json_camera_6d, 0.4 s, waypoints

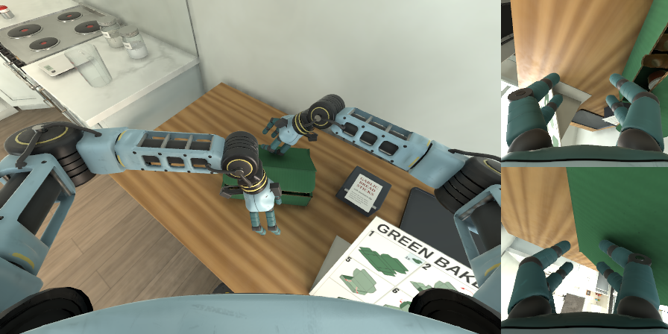R 62 -87 656, -54 20 82, -12 94 -31, 39, tips 18 -27 131, 19 28 132, -19 27 131, -19 -26 131. L 52 124 515, 32 66 68, 13 -74 66, 69, tips 19 43 131, 19 -42 131, -19 -42 131, -19 43 131. Base. Head 0 56. Camera 641, 0 -56 -83
{"right": {"position": [0.062, -0.087, 0.656], "rotation": [0.834, 0.267, 0.482, -0.120, 0.942, -0.313], "gripper": 0.039, "thumb": [0.018, -0.027, 0.131], "index": [0.019, 0.028, 0.132], "middle": [-0.019, 0.027, 0.131], "ring": [-0.019, -0.026, 0.131]}, "left": {"position": [0.052, 0.124, 0.515], "rotation": [-0.938, 0.118, 0.325, 0.134, -0.741, 0.657], "gripper": 0.069, "thumb": [0.019, 0.043, 0.131], "index": [0.019, -0.042, 0.131], "middle": [-0.019, -0.042, 0.131], "ring": [-0.019, 0.043, 0.131]}, "base": [0.000, 0.000, 0.000], "head": [0.002, 0.977]}

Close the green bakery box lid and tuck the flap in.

{"right": {"position": [0.062, -0.084, 0.657], "rotation": [0.833, 0.267, 0.484, -0.119, 0.942, -0.315], "gripper": 0.046, "thumb": [0.018, -0.027, 0.131], "index": [0.019, 0.035, 0.133], "middle": [-0.019, 0.027, 0.131], "ring": [-0.019, -0.026, 0.131]}, "left": {"position": [0.058, 0.124, 0.513], "rotation": [-0.949, 0.103, 0.297, 0.129, -0.734, 0.667], "gripper": 0.069, "thumb": [0.019, 0.043, 0.131], "index": [0.019, -0.043, 0.131], "middle": [-0.019, -0.043, 0.131], "ring": [-0.019, 0.042, 0.131]}, "base": [0.000, 0.000, 0.000], "head": [0.003, 0.977]}
